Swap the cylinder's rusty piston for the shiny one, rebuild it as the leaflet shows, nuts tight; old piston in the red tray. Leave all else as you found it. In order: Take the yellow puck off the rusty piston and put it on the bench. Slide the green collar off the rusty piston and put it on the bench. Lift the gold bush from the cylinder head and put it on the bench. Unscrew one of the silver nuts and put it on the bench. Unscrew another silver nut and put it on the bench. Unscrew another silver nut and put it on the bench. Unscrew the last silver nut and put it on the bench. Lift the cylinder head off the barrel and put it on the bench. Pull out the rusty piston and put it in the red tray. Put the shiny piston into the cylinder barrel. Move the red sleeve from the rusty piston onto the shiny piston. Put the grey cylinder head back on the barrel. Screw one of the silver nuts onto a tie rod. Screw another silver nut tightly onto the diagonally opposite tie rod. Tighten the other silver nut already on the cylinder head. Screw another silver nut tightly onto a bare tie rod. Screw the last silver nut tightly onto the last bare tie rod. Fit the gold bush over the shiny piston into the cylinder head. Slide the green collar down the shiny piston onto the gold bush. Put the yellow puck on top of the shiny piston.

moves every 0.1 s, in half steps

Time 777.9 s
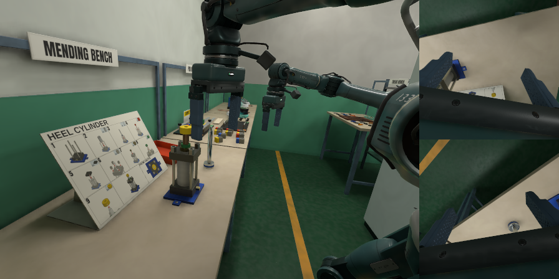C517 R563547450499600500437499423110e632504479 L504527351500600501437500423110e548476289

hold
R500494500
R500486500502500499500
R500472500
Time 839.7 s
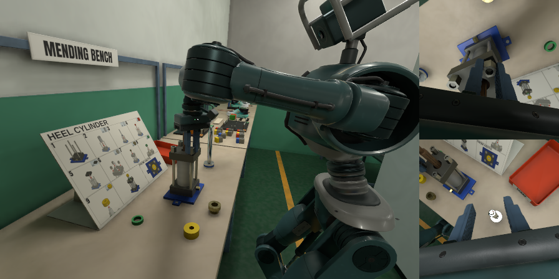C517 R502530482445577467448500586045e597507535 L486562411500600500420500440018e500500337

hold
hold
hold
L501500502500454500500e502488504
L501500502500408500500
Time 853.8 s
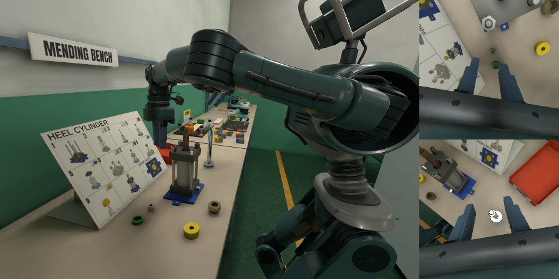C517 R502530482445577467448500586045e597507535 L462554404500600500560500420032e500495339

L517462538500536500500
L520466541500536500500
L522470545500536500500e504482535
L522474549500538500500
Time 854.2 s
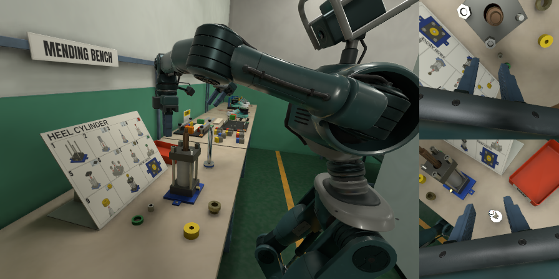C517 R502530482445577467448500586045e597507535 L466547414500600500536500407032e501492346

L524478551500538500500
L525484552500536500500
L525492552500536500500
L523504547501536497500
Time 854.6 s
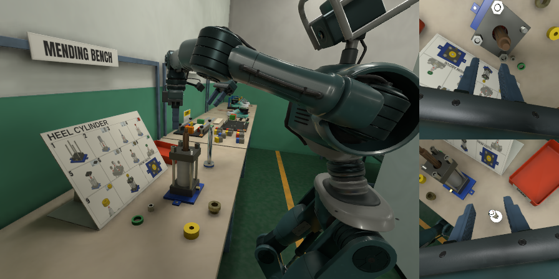C517 R502530482445577467448500586045e597507535 L472544425500600500509500400032e502491355

L519518540499536498500
L513536529500536500500
L509554520500536500500
L506560513502530499500
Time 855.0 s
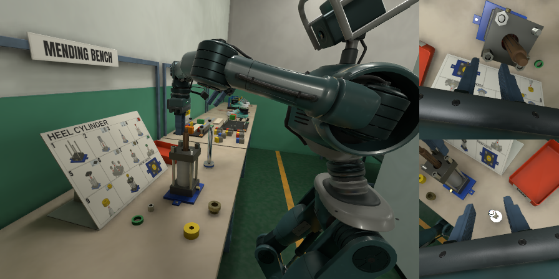C517 R502530482445577467448500586045e597507535 L474553431500600500482500402032e501495361

L502556505500520500500
L500546500500510500500
L502536499
L500522500
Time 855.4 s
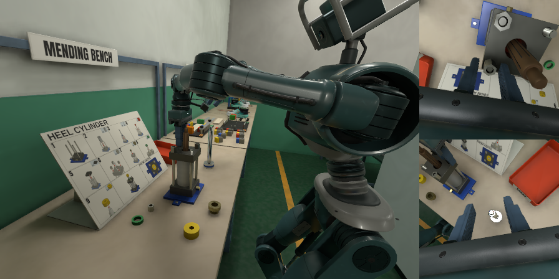C517 R502530482445577467448500586045e597507535 L475562431500600500475500403032e500501361

L500510500
L500502500
hold
hold
L500500500500500500468
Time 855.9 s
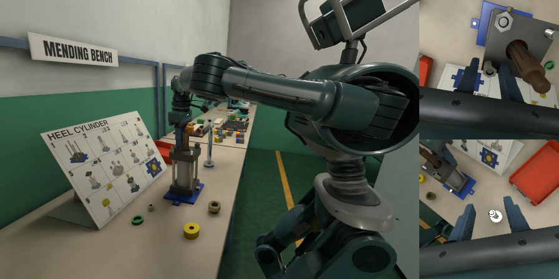C517 R502530482445577467448500586045e597507535 L474563431500600500476500403032e500501361

hold
L501500502
hold
hold
hold
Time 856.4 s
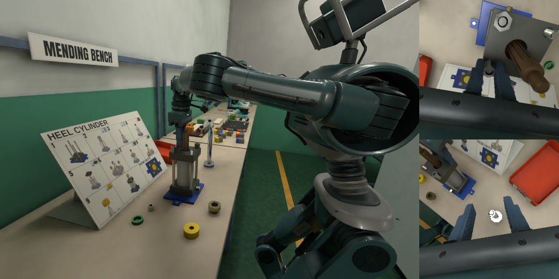C517 R502530482445577467448500586045e597507535 L474563431500600500476500403017e500501361

L502500504501476502500
L502500504501430502500e503488501
L502500504501398502500
L501500502501388502500
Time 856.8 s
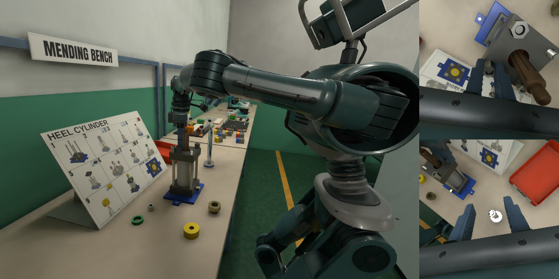C517 R502530482445577467448500586045e597507535 L474563431501600500519500402017e501500361

L501500502501386502500
L501500502499388503500
L501500502499388503500e505482507
L501500502499388503500
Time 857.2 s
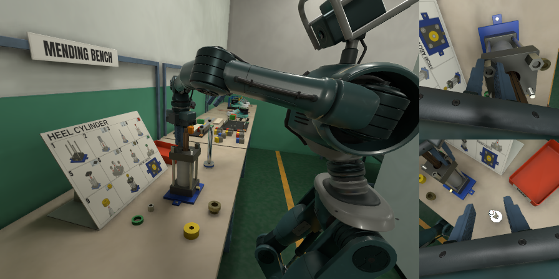C517 R502530482445577467448500586045e597507535 L474563431501600500586499449017e501497362

L501500502499388503500
L501500502499386503500
L501500502497388503500
L501500502497388503500
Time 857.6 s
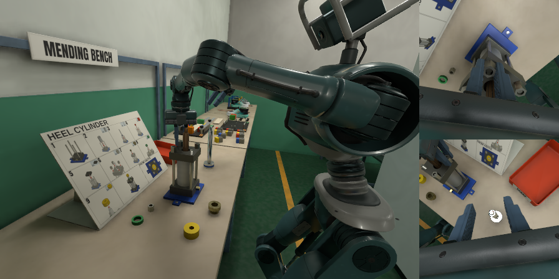C517 R502530482445577467448500586045e597507535 L474563431501600501598499519017e502495362

L501500502499388503500
L501502502499388503500e507482510
L501502502499388503500
L501502502499386503500
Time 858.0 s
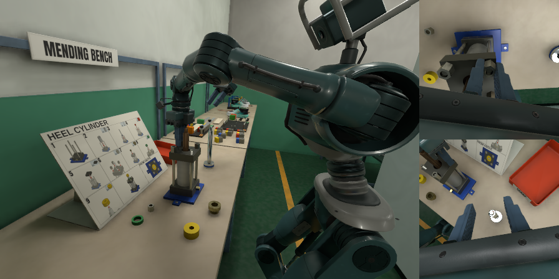C517 R502530482445577467448500586045e597507535 L474563431501600501542499591017e503492363

L501502502498388501500
L501502502496388502500e513478514
L501502502496386502500
L501502502496388502500
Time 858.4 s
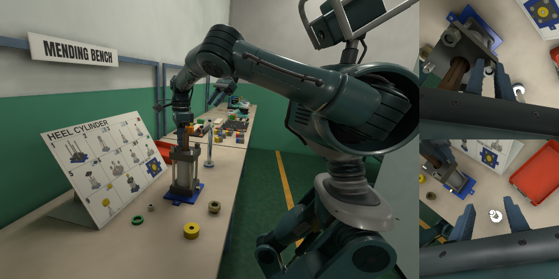C517 R502530482445577467448500586045e597507535 L474563431501600501461499592017e505488365

L501502502496388502500
L501502502496388502500
L501502502498412501500
L501502502498456501500
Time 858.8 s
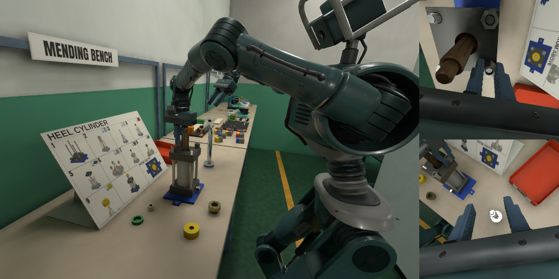C517 R502530482445577467448500586045e597507535 L474563431501600501408500539017e506484367

L501502502498488501510
L501500502
L501500502498526501500
L500500500498570501500
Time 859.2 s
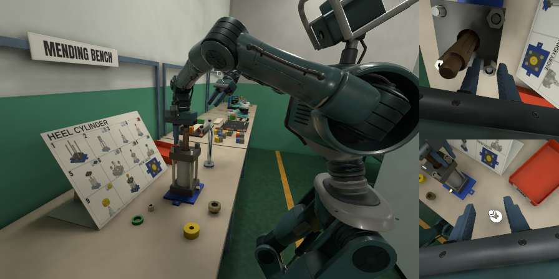C517 R502530482445577467448500586045e597507535 L475563431500600500409500540027e506484367

L499500498499602498500
L499500498499612498500
L500500500500612500500
L500500500500614500500
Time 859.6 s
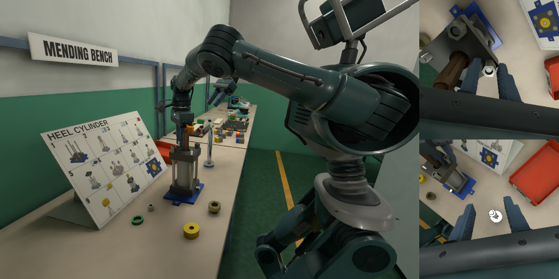C517 R502530482445577467448500586045e597507535 L475563431500600500465500593027e504488365

L500500500499612498500e495512493
L500500500499612498500
L498500501500612500500
L500500500500612500500
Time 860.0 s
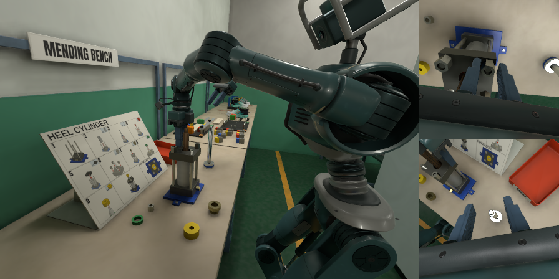C517 R502530482445577467448500586045e597507535 L474563431500600499546501589027e503492364

L500500500501612497500
L501500502501614497500
L500500500500614500500
L500500500500612500500
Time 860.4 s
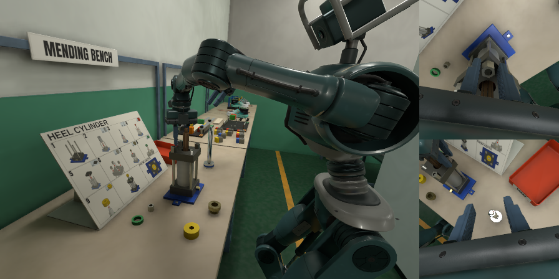C517 R502530482445577467448500586045e597507535 L474563431500600500597500525027e502495362

L500500500499612498500e499506498
L500500500499612498500
L501500502500612500500
L500500500500612500500
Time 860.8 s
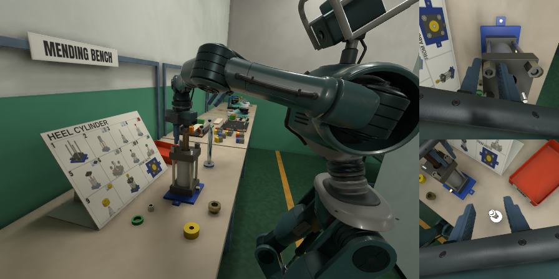C517 R502530482445577467448500586045e597507535 L474563431500600500584500445027e501497362

L500500500499612498500
L500500500499612498500
L500500500500588500500
L500500500500542500500
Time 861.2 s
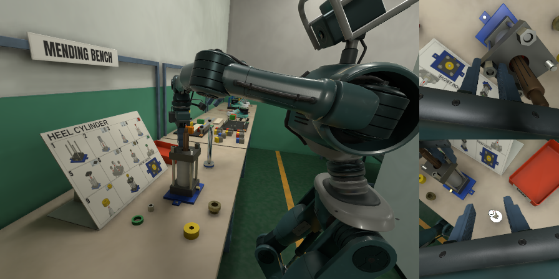C517 R502530482445577467448500586045e597507535 L475563431500600500522500402027e500500361

L500500500500512500500
hold
hold
L500500500500498500473
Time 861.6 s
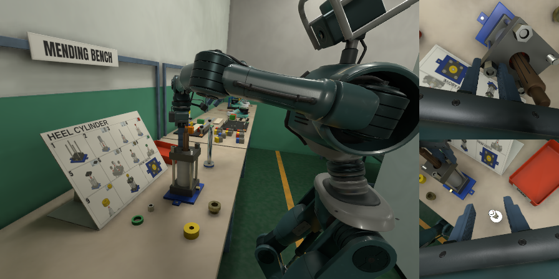C517 R502530482445577467448500586045e597507535 L475563431500600500517500401027e500500361

hold
hold
hold
hold
hold
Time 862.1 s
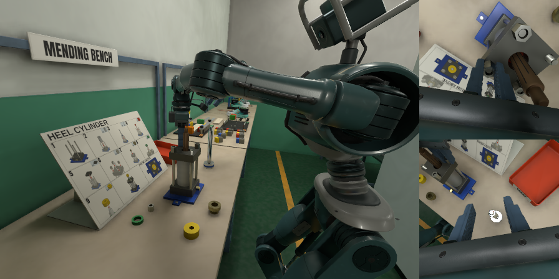C517 R502530482445577467448500586045e597507535 L475563431500600500517500402017e500500361

L499500503500476500500
L499500503500430500500
L499500503501398502500e503486503
L499500503501388502500
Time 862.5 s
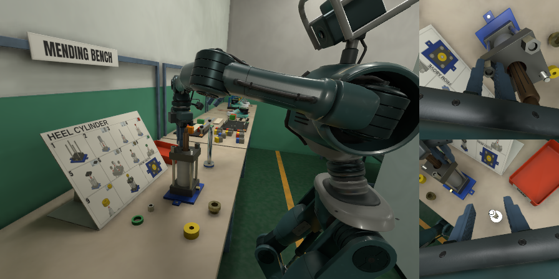C517 R502530482445577467448500586045e597507535 L475563431500600500557500418017e501499361

L499500503501386502500
L499500503501386502500
L500500500499388503500
L500500500499388503500e506480504
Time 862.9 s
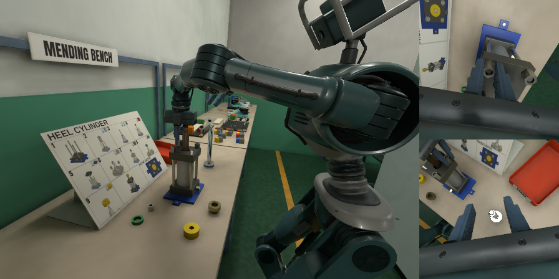C517 R502530482445577467448500586045e597507535 L474563431501600500599499488017e501497362

L500500500499388503500
L500500500499388503500
L500500500499388503500
L502502499499388503500
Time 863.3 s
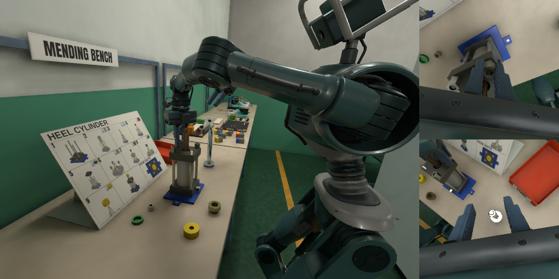C517 R502530482445577467448500586045e597507535 L474563431501600501576499565017e502493363

L503502501497386503500
L503502501497386503500e509480511
L503502501499388503500
L503502501498388501500
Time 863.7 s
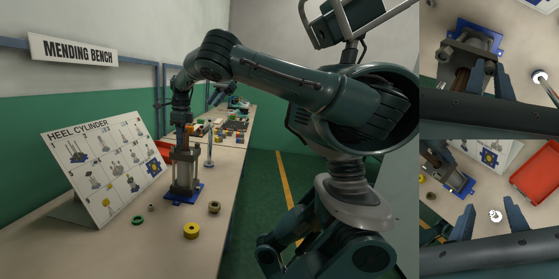C517 R502530482445577467448500586045e597507535 L474562431500600501512499599017e504490364

L503502501498388501500
L503502501498388501500
L503502501496388502500e514476516
L503502501496388502500
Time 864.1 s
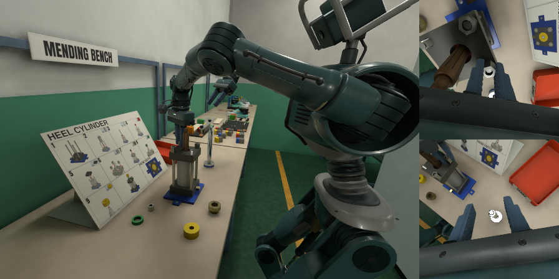C517 R502530482445577467448500586045e597507535 L474562431501600501427500568017e505486366

L501502502498412501500
L501502502498456501500
L501502502498488501510
hold
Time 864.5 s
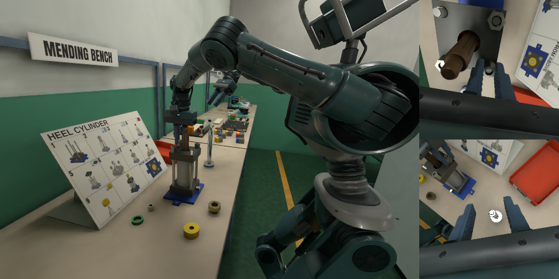C517 R502530482445577467448500586045e597506535 L474562431500600501406500534021e506484367

L501500502498526501500
L500498500498570501500
L500498500499602498500
L500500500499612498500
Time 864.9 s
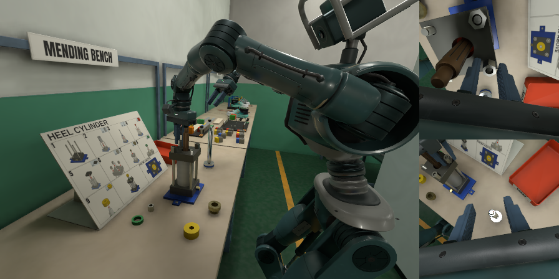C517 R502530482445577467448500586045e597506535 L475562431500600500429500571027e505486366

L500500500500614500500
L500500500500612500500
L500500500499612498500
L500500500499612498500
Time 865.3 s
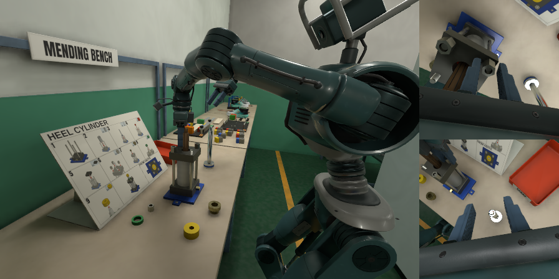C517 R502530482445577467448500586045e597506535 L475562431500600499505501600027e503490364

L500500500501614497500
L500500500502614499500e496508495
L498500501500612500500
L500500500500612500500
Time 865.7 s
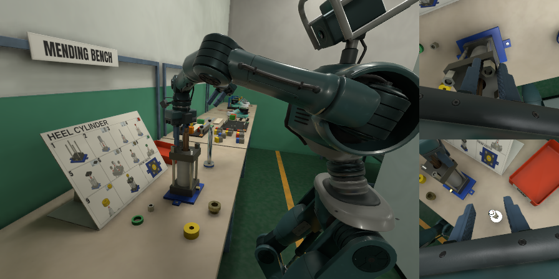C517 R502530482445577467448500586045e597507535 L474562431500600500578500563027e502493363

L500502500499612498500
L500500500499614498500
L500500500499612498500
L500500500500612500500
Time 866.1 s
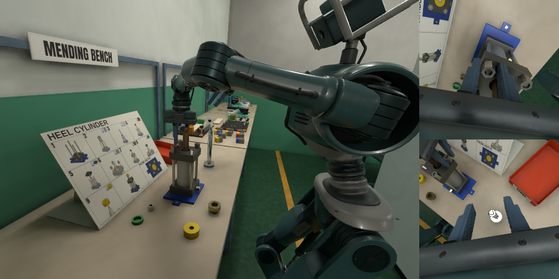C517 R502530482445577467448500586045e597507535 L475562431500600500599500484027e501496362

L500500500502614499500
L500500500499612498500
L500500500499612498500
L501500502500614500500e498506501
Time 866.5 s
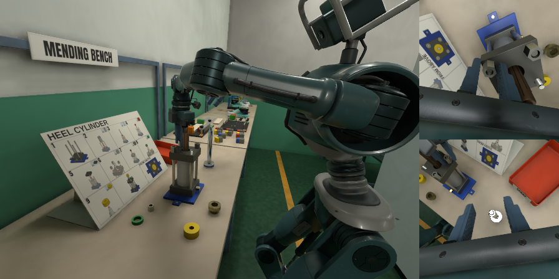C517 R502530482445577467448500586045e597507535 L474562431500600500554500416027e501499361

L500500500500588500500
L500500500500544500500
hold
L500500500
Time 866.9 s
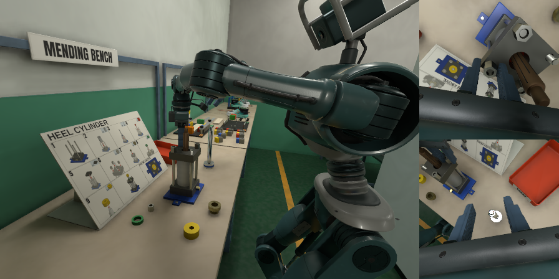C517 R502530482445577467448500586045e597507535 L475562431500600500517500401027e500500361

L500500500500498500473
hold
L500500500500500500500
hold
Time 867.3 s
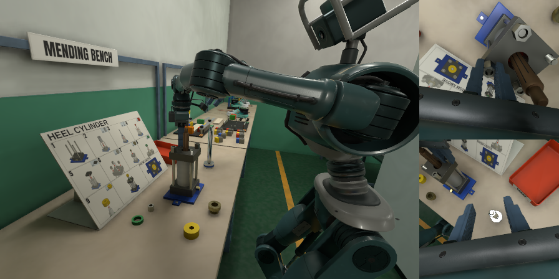C517 R502530482445577467448500586045e597507535 L475562431500600500517500401017e501500361

hold
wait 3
L499500503500454500500
L499500503500406500500
L499500503501388502500
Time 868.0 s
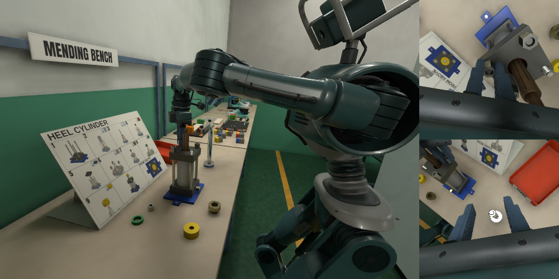C517 R502530482445577467448500586045e597507535 L475562431500600500548500412017e501499361

L499500503501386502500e503486503
L499500503501386502500
L501500502501388502500
L501500502499388503500
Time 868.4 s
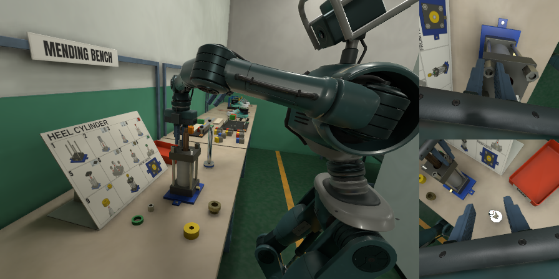C517 R502530482445577467448500586045e597507535 L474562431501600500597499478017e501497362

L500500500499388503500e505482507
L500500500499388503500
L500500500499388503500
L500500500499388503500
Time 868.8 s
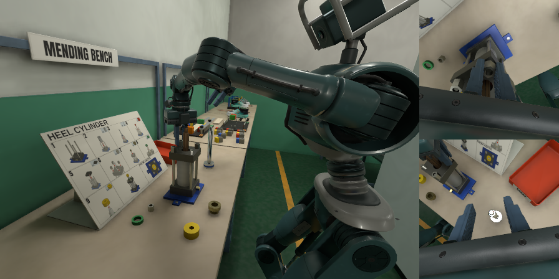C517 R502530482445577467448500586045e597507535 L474562431501600501582499557017e502494363

L503500501499386503500
L503500501497388503500
L503502501497388503500e510478513
L503502501499388503500
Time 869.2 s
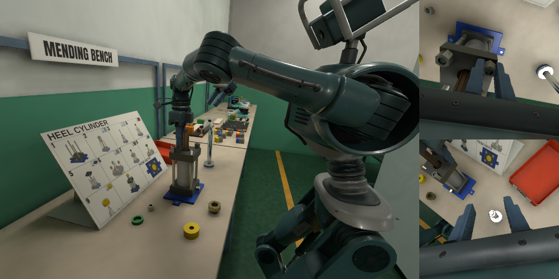C517 R502530482445577467448500586045e597507535 L474562431500600501512499599017e503491364

L503502501498388501500
L503502501498388501500
L503502501498386501500
L503502501498388501500
